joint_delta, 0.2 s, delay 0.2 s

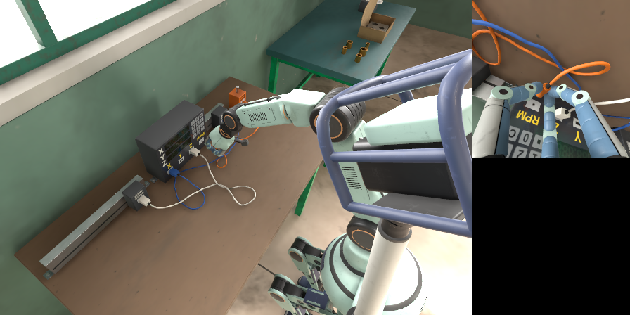R joints 5 15 99 7 27 -100, 586 -42 43, 45 0 -89, 0 100 -1, 6, tips 0 -24 144, 4 0 144, -6 -1 145. Torso joints 101. Base. Camera 92 557 885, 35 -55 -76, -84 -55 1

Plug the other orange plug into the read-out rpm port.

R496518452495529515516t500517493i474488479m528488478 B500500500
